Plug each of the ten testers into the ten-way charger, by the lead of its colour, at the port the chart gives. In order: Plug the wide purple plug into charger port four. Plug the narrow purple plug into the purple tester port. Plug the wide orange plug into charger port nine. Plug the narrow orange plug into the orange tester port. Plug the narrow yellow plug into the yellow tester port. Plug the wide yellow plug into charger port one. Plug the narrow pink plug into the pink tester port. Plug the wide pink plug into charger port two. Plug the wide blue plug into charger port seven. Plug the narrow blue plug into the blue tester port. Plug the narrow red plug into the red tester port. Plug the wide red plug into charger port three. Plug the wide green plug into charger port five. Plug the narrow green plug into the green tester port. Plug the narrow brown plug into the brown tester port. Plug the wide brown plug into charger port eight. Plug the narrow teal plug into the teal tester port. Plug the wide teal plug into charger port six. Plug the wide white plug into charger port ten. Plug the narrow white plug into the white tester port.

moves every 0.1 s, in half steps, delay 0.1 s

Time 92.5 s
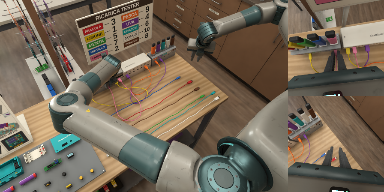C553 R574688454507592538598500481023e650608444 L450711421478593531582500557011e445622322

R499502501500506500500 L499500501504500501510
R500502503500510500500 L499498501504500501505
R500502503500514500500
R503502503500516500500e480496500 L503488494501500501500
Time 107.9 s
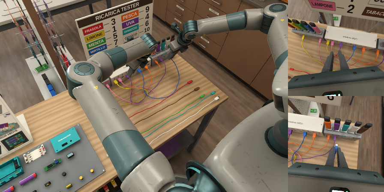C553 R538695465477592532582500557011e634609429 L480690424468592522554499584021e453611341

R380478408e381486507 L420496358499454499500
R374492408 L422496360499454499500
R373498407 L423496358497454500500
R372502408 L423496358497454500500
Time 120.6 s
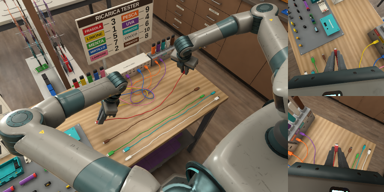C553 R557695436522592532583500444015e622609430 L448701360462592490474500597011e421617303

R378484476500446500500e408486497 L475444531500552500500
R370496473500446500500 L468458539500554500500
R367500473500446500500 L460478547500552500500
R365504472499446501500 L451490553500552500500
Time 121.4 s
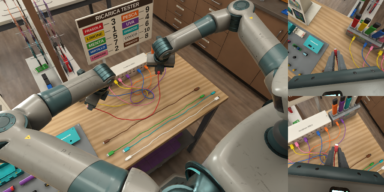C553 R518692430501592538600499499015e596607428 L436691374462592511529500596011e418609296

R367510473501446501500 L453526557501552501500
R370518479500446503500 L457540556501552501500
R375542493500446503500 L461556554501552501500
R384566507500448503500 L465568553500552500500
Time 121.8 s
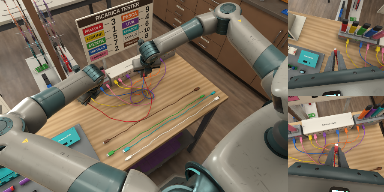C553 R497693426490592537596499528015e582608425 L429695383467592521555501584011e417610294

R401588521500454503500 L471574547500550500500
R418592529501462501500 L474568544501546501500
R440574533501472501500 L478552537503534500500
R459548530 L481532531503522500500
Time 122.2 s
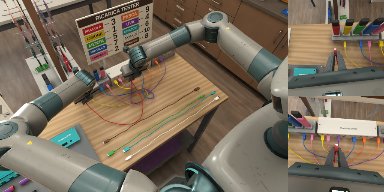C553 R480705428481593533586500551015e573617422 L423706391474592529575501566011e417616294

R479522521 L488514521
R493508513
hold
hold
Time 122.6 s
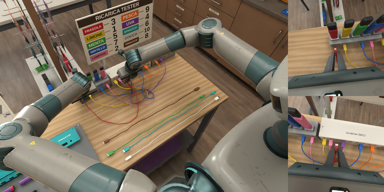C553 R475711432478592532582499557015e570621420 L420710395477592532581500558011e418619295

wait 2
L503498500
hold
R506498500 L504498501
R506498500500498500500 L506498503
hold
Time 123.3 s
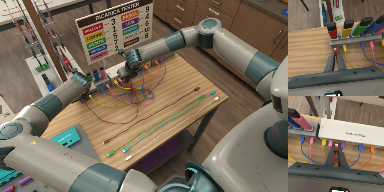C553 R475711432478592532582500557015e570621420 L420710395477592532581500558011e418619295

hold
hold
hold
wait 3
R500498500 L501498501
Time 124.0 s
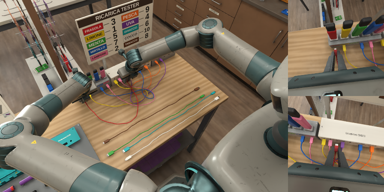C553 R475711433478592532582499558015e570621420 L421711396477592532581500558011e418619296

R497498500 L501500504
R494498506 L499500510
R490498513 L496500513
R488498519 L493498516
R486498523 L490498516
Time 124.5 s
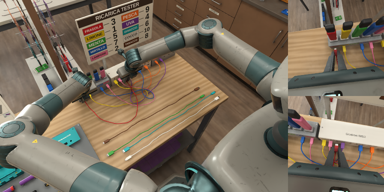C553 R474711433478592532582499558015e570622420 L420711397477592532581500558011e418620297

R485498524 L489498517
R485498524 L488498519
R486498523 L488498519
L489498517
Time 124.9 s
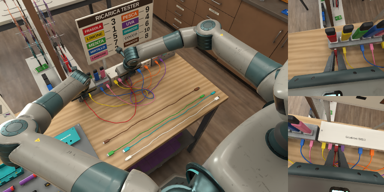C553 R472711435479593531582499558015e568622419 L419711398478592531581500558011e419620299

L490498516503502503500
hold
hold
hold
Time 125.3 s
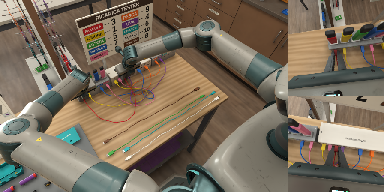C553 R472711436479593530582499558015e567623418 L419711399478592531582500558011e420620300

R499500507 L497498506
R501500504504500504510 L500498503503500503510
L500498503503500503505
R501498504
R501492504 L504490496
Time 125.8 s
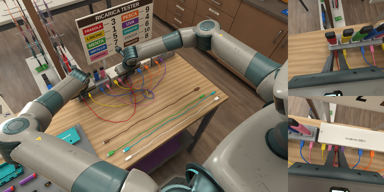C553 R472711436479593531582500558015e567622419 L418711400477592532582500558016e420620300

R503482503501502501500 L504480496
R508460500501504501494 L507462490500496500500
R521438493501510501497e514456508 L514446483500492500507
R549424484501522501500 L524434467500478500500
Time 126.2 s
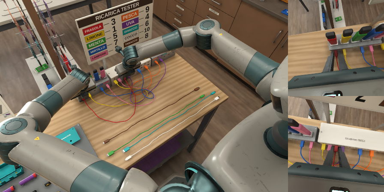C553 R472710437479593531582500557016e568621419 L418709400477592532581500558016e419619299

R576426474501534501500 L532432453500468500500
R600442472500544500500 L539444440500458500500
R614462472500550500500 L542456432500452500500
R624480473500552500500 L546470427500450500500
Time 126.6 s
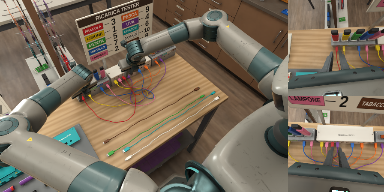C553 R481699433483592535589500545019e574612422 L422700393473592529573500569023e418613296

R631492474499552499500 L550482423500450500500e500486497
R634496474499552499500e561492520 L551492419500450500500
R635498476499552499500 L551494416499450501500
R635498473499554499500 L553496414497450500500
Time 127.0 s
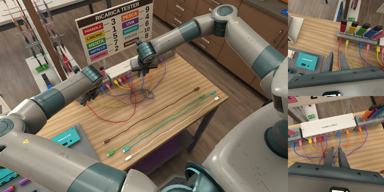C553 R499696429492592538598500519019e583610426 L429696382466592521552499585023e417610294

R635500473499554499500 L553498414497450500500
R635502473499554499500 L554500416499450499500
R635502473499554499500 L554500416499450499500
R637502471499554499500 L554500413499450499500
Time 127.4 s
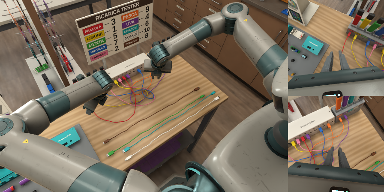C553 R519696425503592539600501491019e594609428 L437696369462592511528500596023e417610294

R635500470499552499500 L554498413500450500500
R635500470499552499500 L554498413499450501500
R635500470499552499500 L555498414499450501500
R635502470499554499500 L554498416497450500500
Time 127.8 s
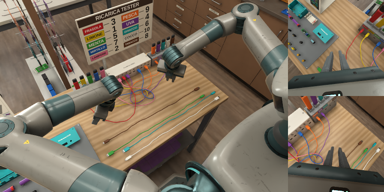C553 R540696421513592536593501464019e606610430 L445696356461592501501499600023e417612294

R634502469500554497500e581504503 L555500414499450499500
R634502469500554497500e586508500 L555504414499450499500
R631506469500552497500e588512496 L554510416500452500500e503516506
R628524469499550499500e592522495 L554526419500452500500e504518510
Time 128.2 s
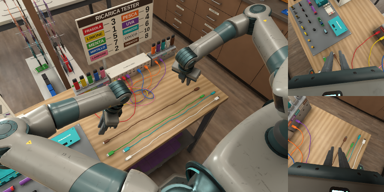C553 R560697417522592531580501440019e619611431 L453696343462592490475500597023e417615294

R621544470499548499500 L550544423500454500500e507512515
R600558475500538500500 L544554434499458499500e507520513
R573558479500528500500 L533554449499466499500
R544542487500516500500 L521538467
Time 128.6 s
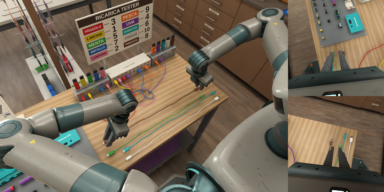C553 R579702412530592524562500421019e633616429 L461702331465592482452499588023e418617296

hold
L504510490500496500500
hold
hold
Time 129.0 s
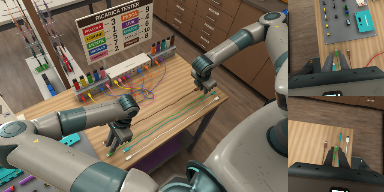C553 R584707411531592522556500417019e637618429 L463707328467592478444500583023e418620296

hold
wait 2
R499498496 L500498497
R497498497 L499498496
hold
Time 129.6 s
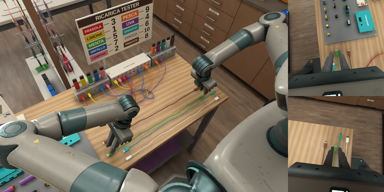C553 R584707411531592522556500417019e637618428 L463707327467592478444500583023e418620296

hold
R500498497
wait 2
R501522499501500499500 L500526500500498500500
R504546499500498497500 L500554503500496500500
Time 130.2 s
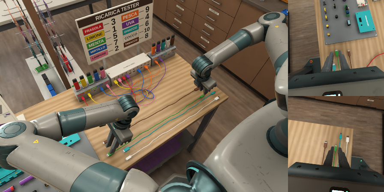C553 R584707411531592522556500417019e636619429 L463707327467592478444500583023e418620296

R506562500 L500574503
R504562501500496497500 L500572503501496499500
R503546500 L501554501
R501530499 L503534497
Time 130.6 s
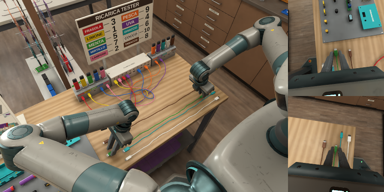C553 R584716411533592522557499418019e635623429 L463717328468592477442501582023e419626297

L503516497501500501500
hold
hold
R500500497501500501481 L501502499500500500477
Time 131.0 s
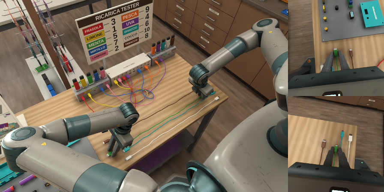C553 R584719411533592522558499418019e634626428 L463720328468592477442500581023e420629297

hold
hold
hold
hold
hold
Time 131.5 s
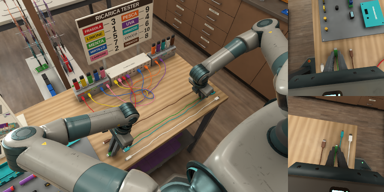C553 R584719411532592523558500418011e634626428 L463720328468592477442500581015e420629297

R496480496 L506480506501502499500
R489460494500496500500 L510456513501506499500
R482440502500484500500 L513424527501518499500
R477432509499472499500e492450506 L513400538500530500500e506426534
R475426517500464500500 L513384549499540501500
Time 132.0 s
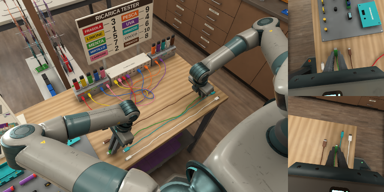C553 R583715411532592523559500420011e634624429 L464715330468592479444500583015e420626298

R473424522500458500500 L513380558499546501500
R473424524500456500500 L515392571499550501500
R473424524501454499500 L518412585500552500500
R471428527501454499500 L525442603500552500500
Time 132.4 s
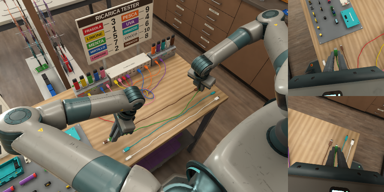C553 R579704414526592529575500434011e634615429 L466698338464592486465500593015e422613304

R466434529501452499500 L530468618500552500500
R461446537500452500500 L534488631501552501500
R455462543500452500500 L536498638501552501500
R447480552500454500500 L539502641501552501500
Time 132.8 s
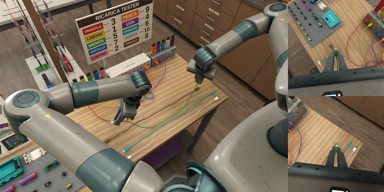C553 R574694419518592535589500454011e636608429 L470691355461592496492501600015e427608314

R440494559500454500500e494486500 L540502642503552500500e555492570
R434504562500454500500e493492502 L540502642503554500500e552494564
R433510563501452501500e490494502 L539502641503554500500
R433510563501452501500 L539502641503554500500
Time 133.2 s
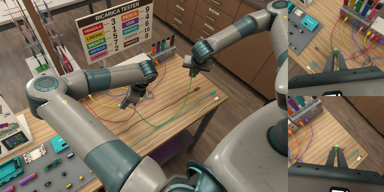C553 R565692428510592538597499478011e636606429 L476691377461592507519501598015e436607325

R433510563501452501500 L539504641503552500500
R432510565501452501500 L541504641503552500500
R432512565501452501500 L539506641503552500500
R433512563501452501500 L536514641503554500500
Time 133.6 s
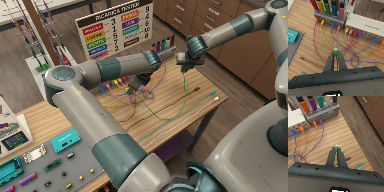C553 R555694438500592539600499503011e634605429 L483692399464592517545501589015e445607334

R433510563501452501500 L529526640503552500500
R433510563501454501500 L516550633503548500500
R431510562501454501500 L502570622503544500500
R433510560501454501500e470504505 L490584605503538500500
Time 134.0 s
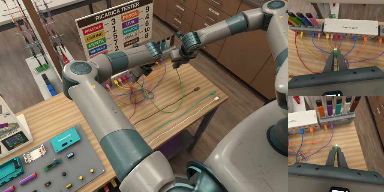C553 R545696448490592537596499528011e632606429 L488696421470592526568501574015e454610342

R436510557501456501500 L483584586503532500500
R445506550501462501500 L481566565503522500500
R458506537501470501500 L481542546503514500500
R473502522501480501500 L485520527
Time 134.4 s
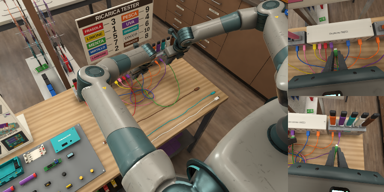C553 R535698458481592534587500550011e628607430 L486708436476592530580501560015e460619346

hold
hold
hold
hold
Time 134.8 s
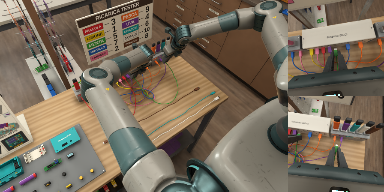C553 R532699461478592532582500557011e627607430 L485711440477592532582501557015e462622347

hold
hold
L500498497
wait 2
L501498499
L500498503
L497498509
L492498514
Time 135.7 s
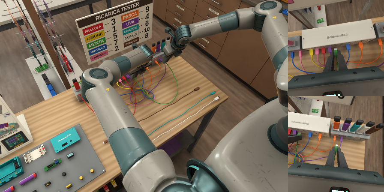C553 R532699461478592532582500557011e627607430 L485711441477592532582501558015e462622347

L487498516
L485498519
R499498499 L482498521
L482500521
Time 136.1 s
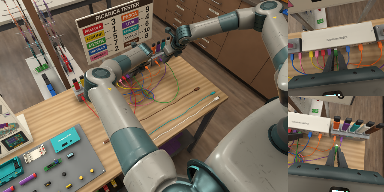C553 R532699461478592532582500557011e627607430 L483711443477592532582501558015e464623348

L483500520
L486500517
hold
hold
